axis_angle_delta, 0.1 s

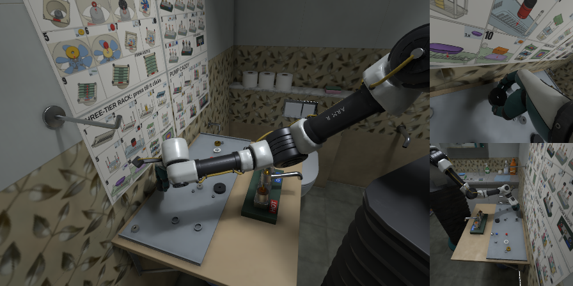R 443 -605 93, 14 0 -99, 0 -100 0, 41, tips 15 18 125, 24 74 126, 6 73 126, -10 42 56, -22 42 51. Base. Camera 496 6 638, -33 -77 -55, -91 42 -3

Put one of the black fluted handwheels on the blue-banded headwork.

position: 0.1 0.0 0.0; rotation: 0.90 0.21 0.37 0.1; gripper: 2.5; thumb: 0.1 1.2 -0.2; index: -0.1 -0.6 -0.1; middle: 0.0 -0.6 -0.1; ring: 0.0 0.1 0.0; little: 0.1 0.0 0.0
base: 0.0 0.0 0.0
